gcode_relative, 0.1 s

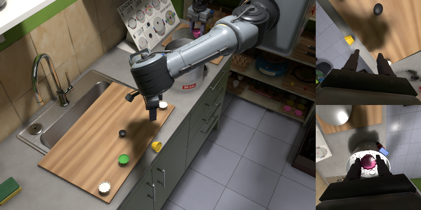R 365 -111 252, 0 0 -100, -100 -5 0, 44. L 327 361 142, 0 0 -100, 74 -67 0, 53. Base. Camera -164 1062 1138, 36 -56 -74, -85 -53 -1

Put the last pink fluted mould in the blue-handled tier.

T1 G91 G1 X3.6 Y22.4 Z3.8 A-0.3 B0.1 C-0.3 S34.1
T2 G91 G1 X1.1 Y29.3 Z-8.1
